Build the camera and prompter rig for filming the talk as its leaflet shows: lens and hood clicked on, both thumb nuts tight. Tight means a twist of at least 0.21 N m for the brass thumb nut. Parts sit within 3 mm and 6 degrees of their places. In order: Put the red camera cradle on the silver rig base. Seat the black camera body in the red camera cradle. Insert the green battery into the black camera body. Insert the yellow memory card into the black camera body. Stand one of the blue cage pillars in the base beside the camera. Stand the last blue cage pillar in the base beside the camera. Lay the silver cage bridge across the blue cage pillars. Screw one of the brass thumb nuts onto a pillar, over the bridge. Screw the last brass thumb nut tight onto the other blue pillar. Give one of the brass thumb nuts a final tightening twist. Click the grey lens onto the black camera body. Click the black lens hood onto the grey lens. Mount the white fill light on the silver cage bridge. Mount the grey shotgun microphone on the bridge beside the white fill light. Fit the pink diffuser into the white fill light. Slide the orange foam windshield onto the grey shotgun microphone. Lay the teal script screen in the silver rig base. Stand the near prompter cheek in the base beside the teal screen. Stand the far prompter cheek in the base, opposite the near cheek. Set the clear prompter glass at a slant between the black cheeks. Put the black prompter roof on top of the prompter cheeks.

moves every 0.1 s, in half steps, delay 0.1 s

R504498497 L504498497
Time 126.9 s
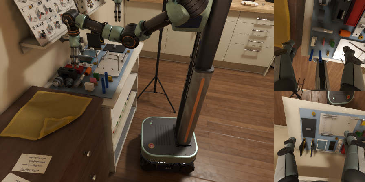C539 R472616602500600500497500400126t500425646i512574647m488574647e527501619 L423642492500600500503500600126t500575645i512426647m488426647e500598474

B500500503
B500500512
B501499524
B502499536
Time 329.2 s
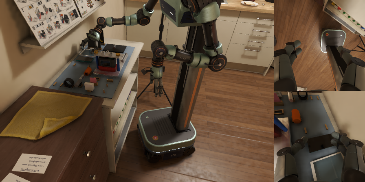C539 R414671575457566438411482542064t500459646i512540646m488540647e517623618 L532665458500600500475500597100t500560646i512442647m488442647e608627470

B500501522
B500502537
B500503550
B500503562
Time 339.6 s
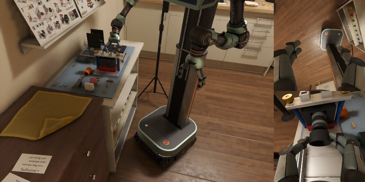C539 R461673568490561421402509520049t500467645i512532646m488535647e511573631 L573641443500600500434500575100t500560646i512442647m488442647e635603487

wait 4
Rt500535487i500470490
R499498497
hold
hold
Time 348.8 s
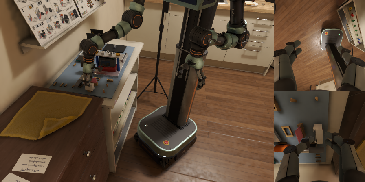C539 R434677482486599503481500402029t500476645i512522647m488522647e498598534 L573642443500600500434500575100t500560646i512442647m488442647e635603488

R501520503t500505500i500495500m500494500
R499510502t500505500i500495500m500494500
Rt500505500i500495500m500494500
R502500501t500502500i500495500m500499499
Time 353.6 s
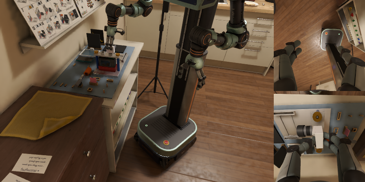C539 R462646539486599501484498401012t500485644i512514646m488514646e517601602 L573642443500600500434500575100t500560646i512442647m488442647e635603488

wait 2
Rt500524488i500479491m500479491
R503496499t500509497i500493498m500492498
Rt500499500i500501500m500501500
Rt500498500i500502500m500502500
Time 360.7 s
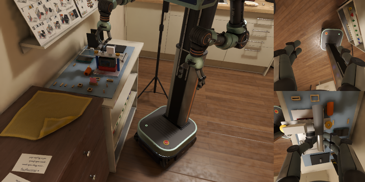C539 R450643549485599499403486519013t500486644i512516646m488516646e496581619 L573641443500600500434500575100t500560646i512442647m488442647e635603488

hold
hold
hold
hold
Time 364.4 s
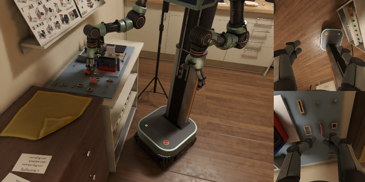C539 R438667501493599492476490404015t500483646i512516647m488515647e504606558 L573642443500600500434500575100t500560646i512442647m488442647e635603488

R499512493499492502500
hold
hold
hold
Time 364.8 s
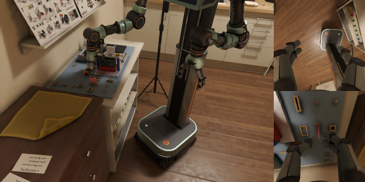C539 R438670499493599491481490402015t500483646i512516647m488515647e503606555 L573642443500600500434500575100t500560646i512442647m488442647e635603488

hold
R499514502
R497528501500498500500
R497532501
R500532500t500504500i500496500m500496500
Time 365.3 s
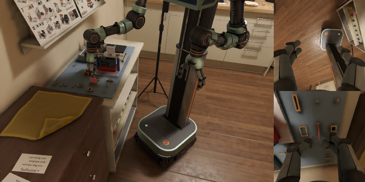C539 R437673499493599491482490402015t500483646i512516647m488515647e503606555 L573642443500600500434500575100t500560646i512442647m488442647e635603488

R500530500t500505500i500495500m500495500
R500522500t500505500i500495500m500495500
R502510501t500505500i500495500m500495500
Rt500505500i500495500m500495500
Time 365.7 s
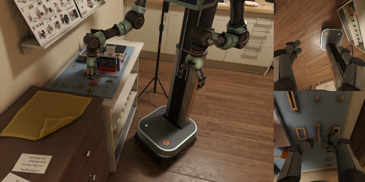C539 R437680499493599491482490402007t500488646i512512647m488511647e502605553 L573642443500600500434500575100t500560646i512442647m488442647e635603488

Rt500505500i500495500m500495500
Rt500501500i500497500m500498500
Rt500513493i500490495m500490495
R502498501t500525484i500481489m500481489
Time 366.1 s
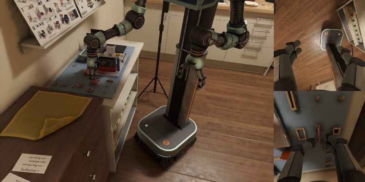C539 R437680499493599491482490402000t500491646i512508647m488508647e502605553 L573642443500600500434500575100t500560646i512442647m488442647e635603488

R502486501t500532477i500475485m500474485
R500474500
R500472500t500530479i500475486m500475485
R502476501
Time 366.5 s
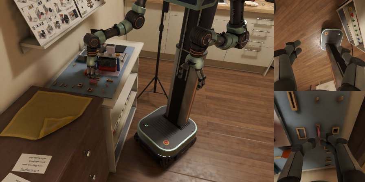C539 R437677499493599491482490402000t500493644i512507646m488507646e502605554 L573642443500600500434500575100t500560646i512442647m488442647e635603488

hold
R501494503
hold
hold
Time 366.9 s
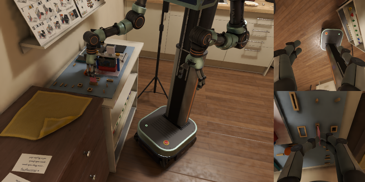C539 R437674499493599491482490402000t500493644i512507646m488507646e502606554 L573642443500600500434500575100t500560646i512442647m488442647e635603488

R501480510
R501456519
R503432531
R503414543
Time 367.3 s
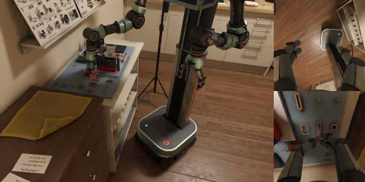C539 R437666503492599491482490402000t500493644i512507646m488507646e503606559 L573642443500600500434500575100t500560646i512442647m488442647e635603488

R507406552498500499500
R513402558
R520406562499498497500
R527410566
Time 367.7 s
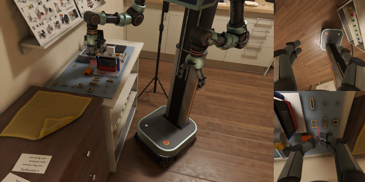C539 R439648513492599490482488402000t500493644i512507646m488507646e501606570 L573642443500600500434500575100t500560646i512442647m488442647e635603488

R534418570
R542426572
R548440570
R551458565498500499500
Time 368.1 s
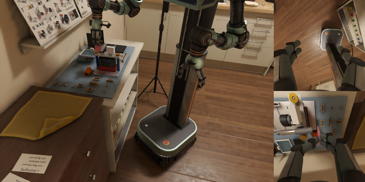C539 R448630529493599490483489402000t500493644i512507646m488507646e494595599 L573642443500600500434500575100t500560646i512442647m488442647e635603488

R558478560
R565498555
R560508541
R545512523
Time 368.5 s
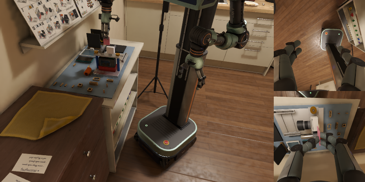C539 R459629540493599490483488402000t500493644i512507646m488507646e488575619 L573641443500600500434500575100t500560646i512442647m488442647e635603487

R526510510
hold
hold
hold
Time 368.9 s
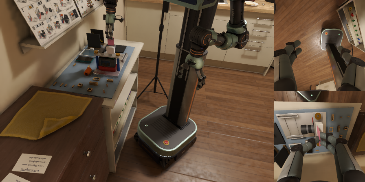C539 R463630542493599489483488402000t500493644i512507646m488507646e487566625 L573642443500600500434500575100t500560646i512442647m488442647e635603488

hold
hold
R501506503
R502512505500498500500
R502512501
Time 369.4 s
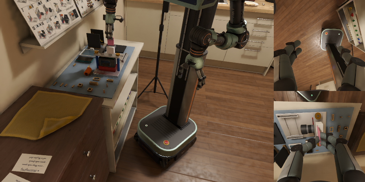C539 R463631542493599489483488402000t500493644i512507646m488507646e487566625 L573641443500600500434500575100t500560646i512442647m488442647e635603488

R502506497
R500504496499500502500
R501504498t500529481i500475485m500474485
R503508499
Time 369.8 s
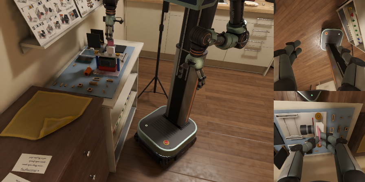C539 R463633542493599489484488402000t500493644i512507646m488507646e490570624 L573641443500600500434500575100t500560646i512442647m488442647e635603488

R502508501
R502504501
hold
R502500501
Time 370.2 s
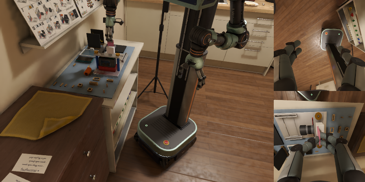C539 R463635542493599489484488402000t500493644i512507646m488507646e492572624 L573641443500600500434500575100t500560646i512442647m488442647e635603488

hold
hold
hold
R502508501
R502518501
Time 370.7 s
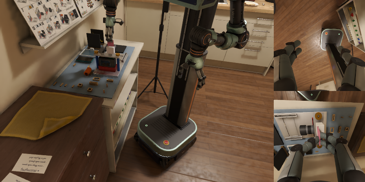C539 R463635542493599489484488402000t500493644i512507646m488507646e492572624 L573641443500600500434500575100t500560646i512442647m488442647e635603488

R503524499
R503524499
R503520499
R503514499
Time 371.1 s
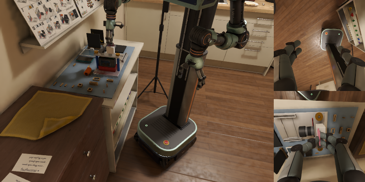C539 R463641542493599489484488402000t500493644i512507646m488507646e499580622 L573641443500600500434500575100t500560646i512442647m488442647e635603488

R502506501
hold
hold
hold
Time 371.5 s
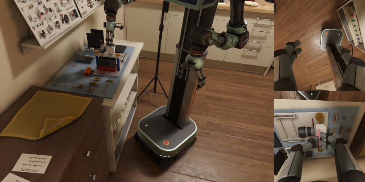C539 R463642542493599488484487402000t500493644i512507646m488507646e500581621 L573641443500600500434500575100t500560646i512442647m488442647e635603488

R503500499t500516492i500486494m500486494
Rt500499500i500499500m500499500
Rt500499500i500501500m500501500
R500502500t500498500i500503500m500503500
Rt500498499i500504499m500504499
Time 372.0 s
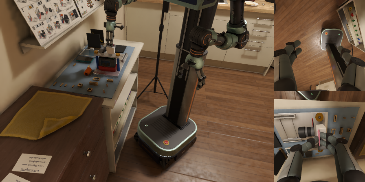C539 R463642542493599489484488402000t500491645i512508646m488508647e500581621 L573641443500600500434500575100t500560646i512442647m488442647e635603488

R500498500i500504500
R502480501m500502500
R502462501t500496500i500505501m500505500
R496458500t500487501i500513501m500513501
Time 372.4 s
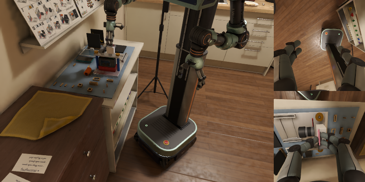C539 R463641542493599489484488402005t500489644i512511646m488511646e498580622 L573642443500600500434500575100t500560646i512442647m488442647e635603488

R485464498t500482501i500517501m500517501
R476482498t500485501
R470498499m500508500
Ri500504500
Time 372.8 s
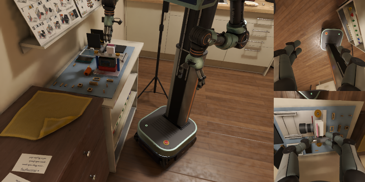C539 R459634542493599489484488402036t500473645i512526647m488526647e490571624 L573641443500600500434500575100t500560646i512442647m488442647e635603488

R496500500
Rm500501500
hold
B500500499
B500500489
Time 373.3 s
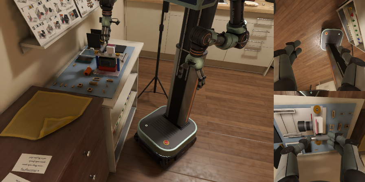C539 R457635542493599489484488402043t500470646i512530647m488529647e489571623 L573641443500600500434500575100t500560646i512442647m488442647e635603488

B500500473
B501501462
B501501463
B500500476
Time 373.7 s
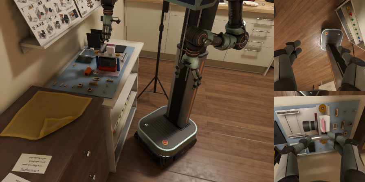C539 R458635552492599489476488404043t500470646i512530647m488529647e498571631 L565641444500600500440500580100t500560646i512442647m488442647e631603482

hold
hold
hold
R499498497
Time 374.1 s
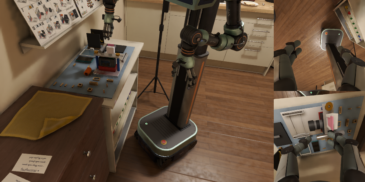C539 R459635555492599489473487404043t500470646i512530647m488529647e500571632 L563641444500600500443500582100t500560646i512442647m488442647e630603482

R483504493502494501500
R464510487502486501500
R444518478503468502500
R429526471508452502500
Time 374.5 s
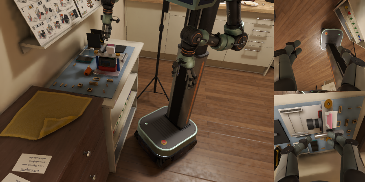C539 R453636553492599490481488403043t500470646i512530647m488529647e502584623 L563641444500600500443500582100t500560646i512442647m488442647e630603482

R426530465510442503500
R430532461510436503500
R434540458510430503500
R440546459508426502500
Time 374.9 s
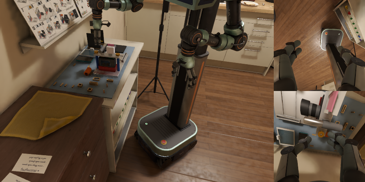C539 R438643546495600493524494403043t500470646i512530647m488529647e499598599 L563642444500600500443500582100t500560646i512442647m488442647e630603482

R447556459508422502500
R454566460508418502500
R462580462508416502500
R469590469508418502500
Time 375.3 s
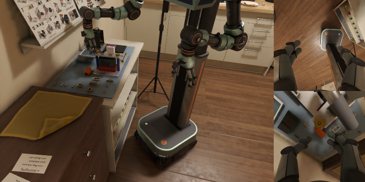C539 R428655538498600496568498427043t500470646i512530647m488529647e496601583 L563642444500600500443500582100t500560646i512442647m488442647e630603482

R480590475506430501500
R484586480504440500500
R491564488502460501500
R496540495502476501500
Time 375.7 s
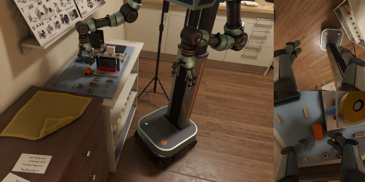C539 R422675531501600500597499475043t500470646i512530647m488529647e491599566 L563642444500600500443500582100t500560646i512442647m488442647e630603482

R498520499
hold
hold
hold
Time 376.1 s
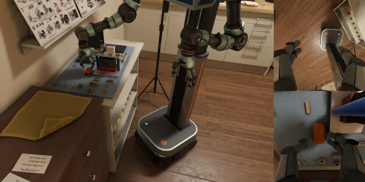C539 R421680531501600501598500482043t500470646i512530647m488529647e490599564 L563642444500600500443500582100t500560646i512442647m488442647e630603482

hold
hold
hold
R501498503
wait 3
R502510501
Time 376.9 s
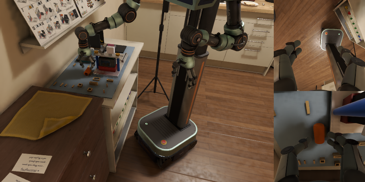C539 R421680531500600501598500481043t500470646i512530647m488529647e490599565 L563642444500600500443500582100t500560646i512442647m488442647e630603482

R501524503499498502500
R500530500
R500530500t500504500i500495500m500496500
R502526501t500503499i500497499m500498499
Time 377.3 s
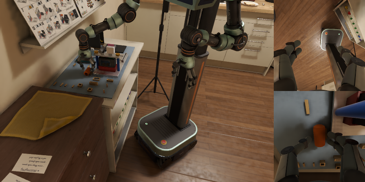C539 R421684531500600500598500482043t500470646i512530647m488529647e489598563 L563642444500600500443500582100t500560646i512442647m488442647e630603482

R503522502t500506499i500495499m500495499
R503510499t500501500i500499500m500499500
Rt500503500i500497500m500498500
Rt500500501i500499501
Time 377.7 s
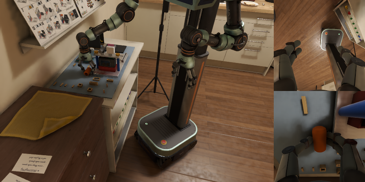C539 R421689531500600500598500482034t500474645i512525646m488525646e487597561 L563642444500600500443500582100t500560646i512442647m488442647e630603482

R502496501t500502500i500498500
R502490501t500505498i500496499m500496499
R501482503t500508498i500494498m500494499
R501480503t500506498m500495499
